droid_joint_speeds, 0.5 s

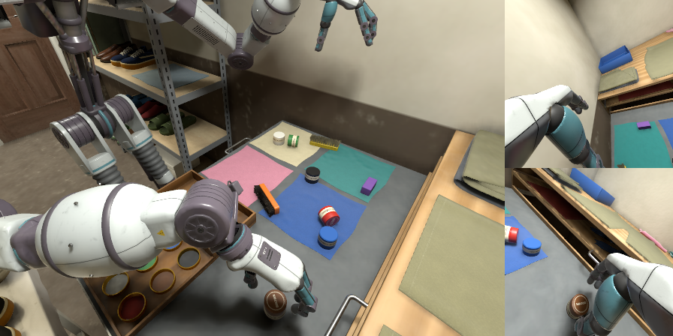R joints 39 32 -32 99 24 -68 25, 725 -200 90, 0 -1 -100, 99 14 0, 77, tips 21 9 153, 30 107 154, 6 107 154. L joints 36 44 5 126 32 -97 29, 634 427 420, 17 4 -98, -96 -22 -18, 119, tips 21 14 152, 30 -130 154, 6 -130 154. Torso joints 525. Base. Camera 804 -412 606, -39 66 -64, 87 50 -2

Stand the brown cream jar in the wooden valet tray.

[-0.03, -0.03, -0.06, -0.13, -0.05, 0.15, 0.01, 0.35, 0.000, 0.000, 0.000, 0.000, 0.000, 0.000, 0.000, 0.000, 0.000, -0.01, 0.00, 0.00, 0.00, 0.00, 0.00, 0.00, 0.00, 0.000, 0.000, 0.000, 0.000, 0.000, 0.000, 0.000, 0.000, 0.000, 0.001, 0.000, 0.000, 0.000]
